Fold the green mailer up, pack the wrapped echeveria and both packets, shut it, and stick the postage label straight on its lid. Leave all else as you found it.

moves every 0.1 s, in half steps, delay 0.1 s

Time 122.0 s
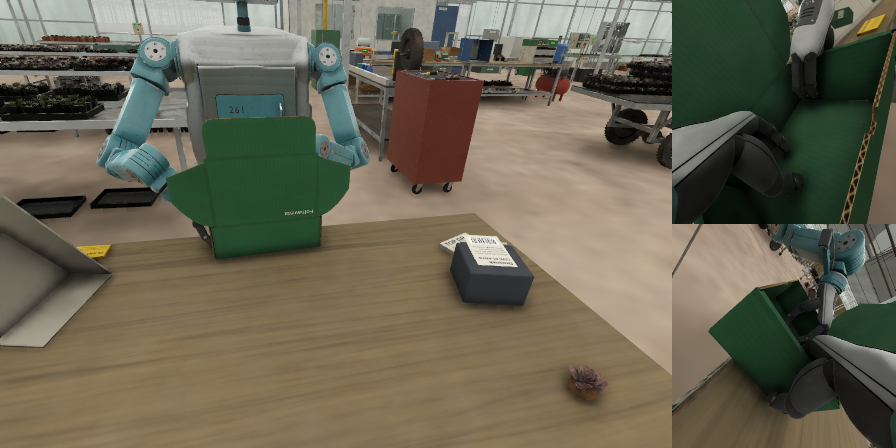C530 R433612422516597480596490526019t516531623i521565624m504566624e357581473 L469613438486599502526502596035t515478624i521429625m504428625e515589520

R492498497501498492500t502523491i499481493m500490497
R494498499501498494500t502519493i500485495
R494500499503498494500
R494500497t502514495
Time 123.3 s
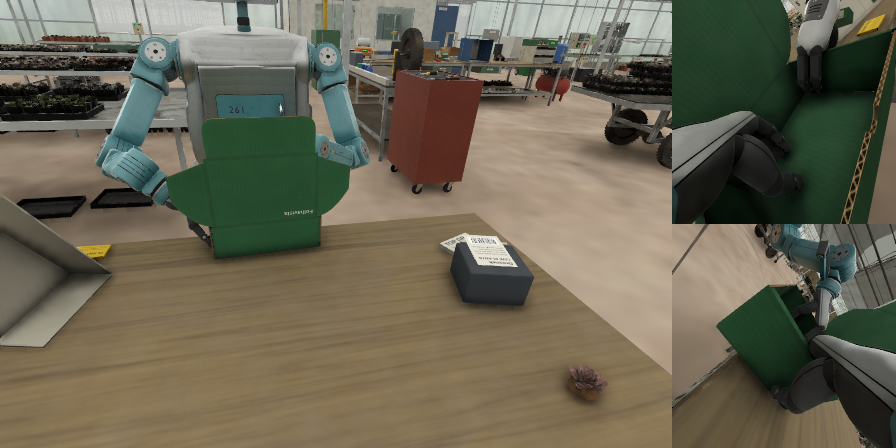C530 R431612421522595477595485529004t516539622i521557624m504559624e354582476 L469613437486599502526502596035t515478624i521429625m504428625e515589520

R499500504466506502500t500512496i499488496m500493497
R499500506464506501500t499508498i499491497m500494498 Lt500501500i500499500
R499502506466504500500t499510497i499491497
R498502504470502496500m501495498
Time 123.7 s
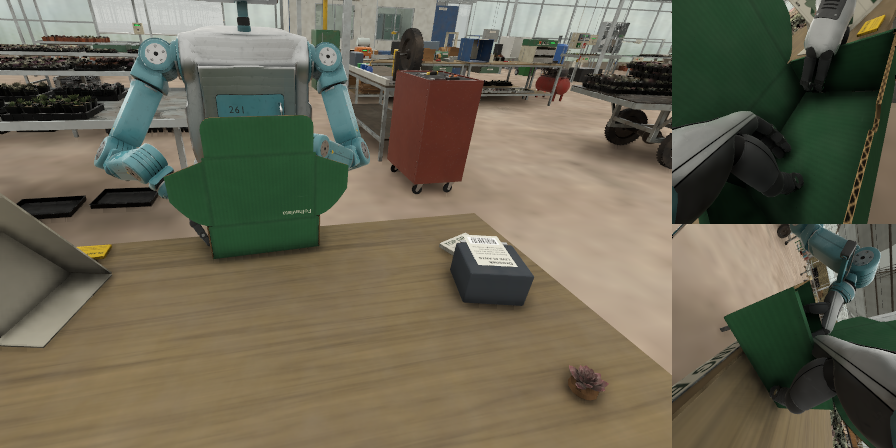C530 R431611421521587455596492528005t516537623i521556624m504558624e349584482 L469613438486599501526502596035t515478624i521428625m504428625e515589520

R498506502472502496500 Lm500499501
R498512502476502497500 L502510502
R498516500480500497500 Lm499498502
Rt498510497m500494498 Lm499497502
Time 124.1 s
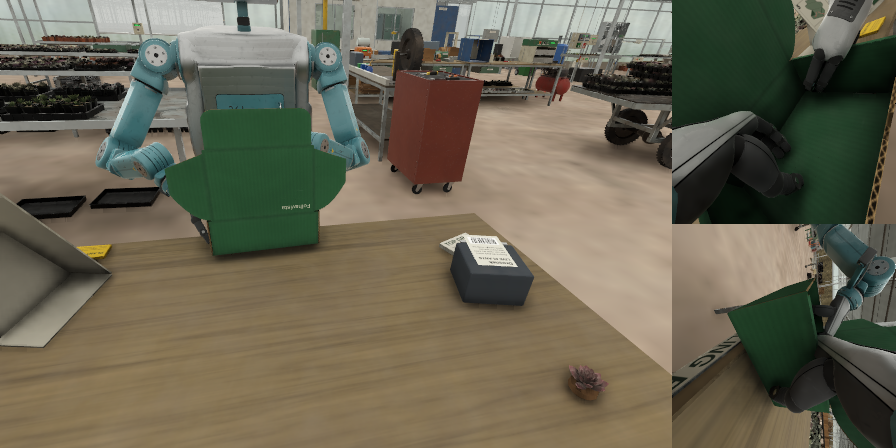C530 R431610422521578441596494527005t517537623i521556624m505558624e346586487 L469612437486599500526503596035t515479624i521428625m504429624e515589520

Lm499497503
hold
Rt497511497i500493498m500495497 Lm500496503
R498516498492498497500t498507498i500496499m500496498
